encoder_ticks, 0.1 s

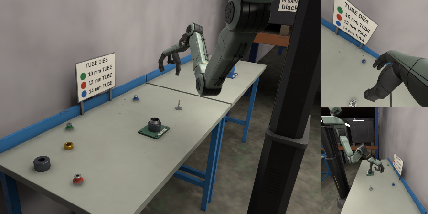R joints 52 32 96 25 -99 -33, 534 -426 229, 0 0 -100, 99 -15 0, 83, tips 20 4 149, 30 105 150, 8 108 150, -13 48 80. Torso joints 748. Camera -111 955 684, 41 -82 -41, -88 -47 6
2643,2412,3141,2333,925,1668,83,20,4,149,30,105,150,8,108,150,-13,48,80,748

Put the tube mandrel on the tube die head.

2670,2353,3156,2311,974,1669,64,20,15,149,30,94,150,8,97,150,-13,48,80,748
